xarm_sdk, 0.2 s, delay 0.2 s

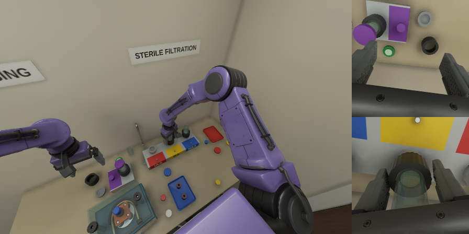R 525 -229 78, -1 0 -100, -30 95 0, 64. L 471 161 233, 0 0 -100, 7 100 0, 94. Base. Camera 122 -41 696, 63 -36 -69, -50 -87 0
right.set_servo_cartesian([525.3, -228.8, 78.1, 179.8, -0.3, -162.6])
right.set_gripper_position(578)
left.set_servo_cartesian([470.8, 160.6, 232.6, 180.0, -0.1, 175.8])
left.set_gripper_position(850)
base.move(0.0, 0.0, 0.0)

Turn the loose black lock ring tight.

right.set_servo_cartesian([525.8, -229.2, 78.2, 179.5, -0.1, -146.2])
right.set_gripper_position(443)
